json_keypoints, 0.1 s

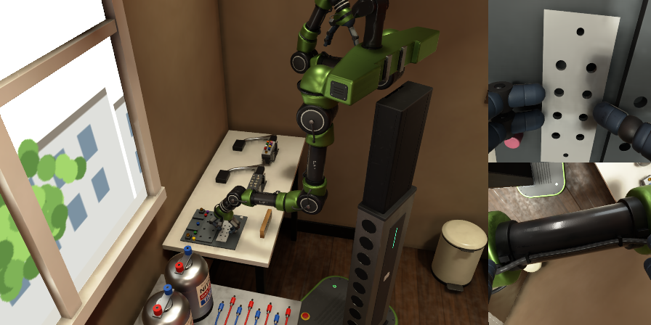R 276 -196 1626, 0 0 -100, 100 0 0, 126, tips 0 -75 146, 12 74 147, -12 74 147. L 456 373 866, 0 0 -100, 87 50 0, 36, tips 0 27 129, 12 -27 130, -12 -27 130. Base. Camera -663 1274 2261, 60 -56 -58, -71 -70 -5
{"right": {"points": [276.4, -196.1, 1745.9, 202.9, -196.1, 1626.2, 349.0, -196.1, 1625.6], "thumb": [0.0, -74.8, 145.6], "index": [11.5, 73.6, 146.7], "middle": [-11.5, 73.6, 146.7]}, "left": {"points": [456.3, 373.4, 986.0, 480.4, 387.5, 865.9, 431.7, 359.5, 866.0], "thumb": [0.0, 26.6, 128.6], "index": [11.5, -26.7, 130.1], "middle": [-11.5, -26.7, 130.1]}, "base": [0.0, 0.0, 0.000]}

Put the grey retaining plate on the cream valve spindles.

{"right": {"points": [275.8, -196.5, 1746.0, 202.4, -196.4, 1626.2, 348.5, -196.5, 1625.8]}, "left": {"points": [457.8, 367.7, 1004.3, 475.5, 378.1, 884.3, 439.8, 357.5, 884.3], "thumb": [0.0, 22.1, 127.1], "index": [11.5, -23.3, 129.1], "middle": [-11.5, -23.4, 129.2]}, "base": [0.2, -0.1, -0.001]}
